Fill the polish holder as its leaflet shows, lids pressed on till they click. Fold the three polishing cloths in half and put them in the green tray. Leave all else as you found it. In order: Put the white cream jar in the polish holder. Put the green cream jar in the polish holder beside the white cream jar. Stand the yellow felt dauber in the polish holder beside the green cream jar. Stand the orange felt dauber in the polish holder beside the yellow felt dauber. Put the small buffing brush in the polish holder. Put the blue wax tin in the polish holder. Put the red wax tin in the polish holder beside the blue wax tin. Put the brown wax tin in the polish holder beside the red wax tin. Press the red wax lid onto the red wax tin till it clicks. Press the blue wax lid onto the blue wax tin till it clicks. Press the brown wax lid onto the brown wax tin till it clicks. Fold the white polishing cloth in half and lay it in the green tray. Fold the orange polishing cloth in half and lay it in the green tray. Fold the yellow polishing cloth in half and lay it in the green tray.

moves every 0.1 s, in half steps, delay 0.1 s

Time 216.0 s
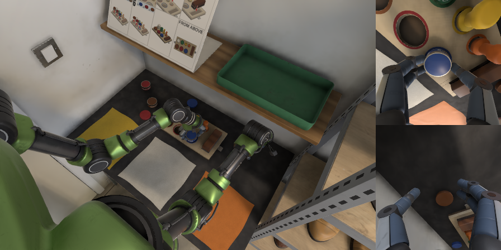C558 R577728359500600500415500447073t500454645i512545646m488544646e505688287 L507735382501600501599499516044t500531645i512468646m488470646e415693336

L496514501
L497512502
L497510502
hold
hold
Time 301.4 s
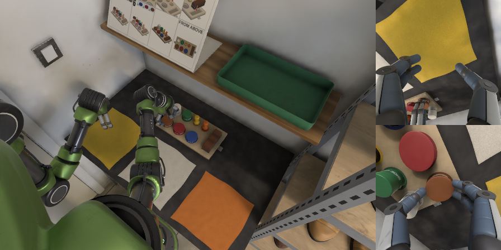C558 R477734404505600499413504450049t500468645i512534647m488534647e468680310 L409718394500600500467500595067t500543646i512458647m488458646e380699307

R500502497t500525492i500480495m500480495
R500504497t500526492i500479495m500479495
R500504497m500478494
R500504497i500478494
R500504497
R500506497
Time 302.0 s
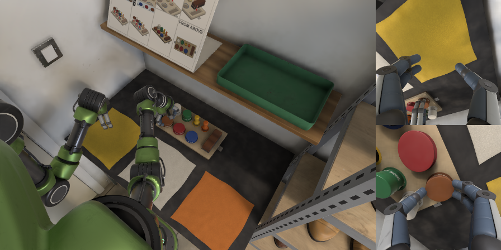C558 R477735404505600499413504450048t500469645i512534646m488534646e468680310 L409718394500600500467500595067t500543646i512458647m488458646e380699307

R500508497
R500510497
R500510497
R500512497
R500514497
hold
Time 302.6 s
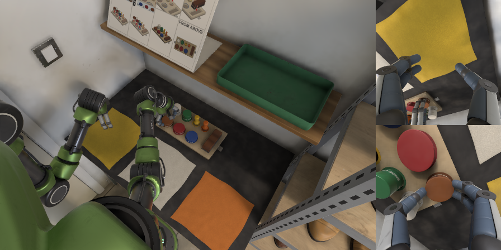C558 R477735405504600500413504450048t500468645i512533646m488534646e468680310 L409718394500600500467500595067t500543646i512458647m488458646e380699307

hold
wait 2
R500514497
R500516497
R500518497
R500520497
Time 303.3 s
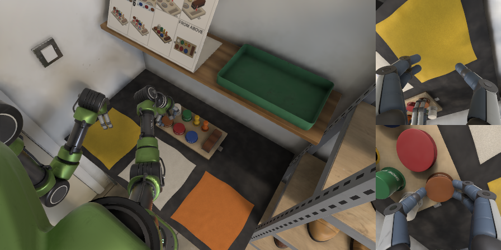C558 R477736405504600500413504450048t500468645i512534646m488534646e468680310 L409718394500600500467500595067t500543646i512458647m488458646e380699307

R500522497t500527491i500479496m500479496
hold
R500524497
hold
hold
R499522496
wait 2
R499518496t500524492i500480496m500480497
R499514496t500522493i500482496m500482497
R499510496t500520494i500484497m500483498
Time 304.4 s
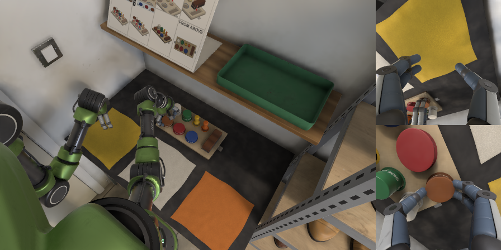C558 R478736405504600500413504451048t500469645i512534646m488534645e468680311 L409718393500600500467500595067t500543646i512458647m488458646e380699307

R499504496t500519495m500484498
R499500496t500518496i500485498m500485499
R499498496i500486498
R499496496t500517496m500486498
R499494496
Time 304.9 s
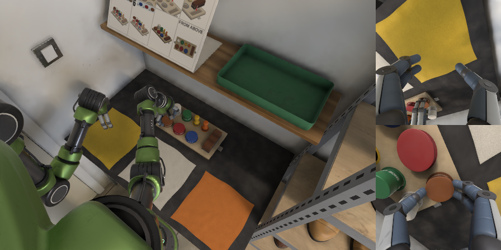C558 R477735405504600499413503450049t500469645i512534646m488535646e468680310 L409718394500600500467500595067t500543646i512458647m488458646e380699307

R500492497i500486498
R500490497
Rt500516496
hold
hold
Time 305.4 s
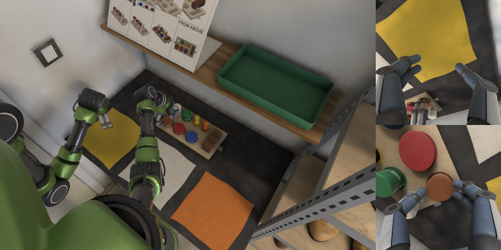C558 R477734405505600499413504450049t500469645i512534647m488535646e468680310 L409718394500600500467500595067t500543646i512458647m488458646e380699307

Ri500487497
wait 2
R500502497
R500504497
R500506497
R500508497
R500508497
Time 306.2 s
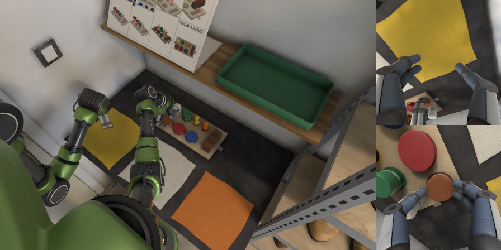C558 R477735405505600499413504450049t500469645i512534647m488535646e468680310 L409718394500600500467500595067t500543646i512458647m488458646e380699307

hold
R500506497
hold
hold
R500502497t500508498i500494499m500493499
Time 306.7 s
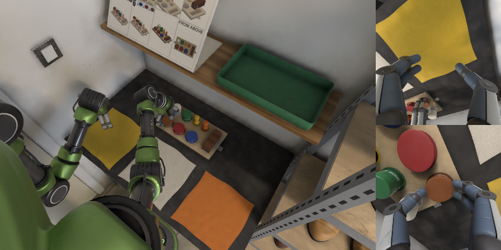C558 R477735405504600499413503450049t500468645i512534646m488534646e468680310 L409718394500600500467500595067t500543646i512458647m488458646e380699307

Rt500501500i500500501m500500501
R500500497t500499500i500501500m500501500
Rt500498500i500503500m500503500
R500498497t500497500i500504500m500503500
R499496496t500493500i500505500m500505500
Ri500503500m500503500
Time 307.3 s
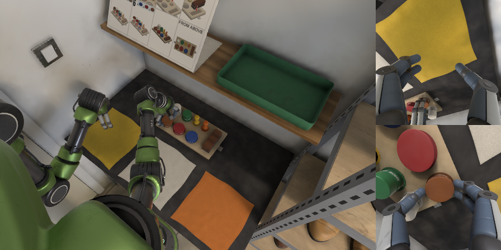C558 R478736405505600499413503450055t500465645i512537647m488537646e468680310 L409718394500600500467500595067t500543646i512458647m488458646e380699307

hold
R499496498t500498501
hold
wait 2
R500488497
R501478494
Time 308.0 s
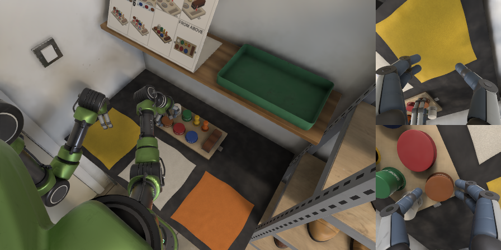C558 R477735404505600499413504450064t500459646i512540647m488540646e468680310 L409718394500600500467500595067t500543646i512458647m488458646e380699307

R500468493
R499462491
R498456487
R496456483
R497466485
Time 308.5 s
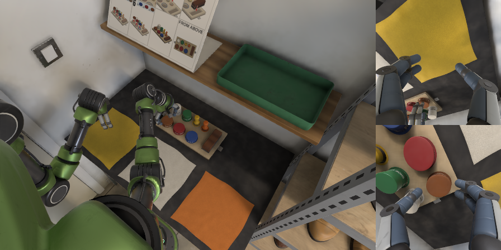C558 R477729403505600499413504450064t500459646i512540647m488540646e468681309 L409718394500600500467500595067t500543646i512458647m488458646e380699307

hold
hold
hold
hold
R502496479500496500500t500501500i500499500m500499500 L506498491500506500500t500495500i500505500m500505500
R507494458500492503500t500509499i500493500m500493500 L515496483500514500500
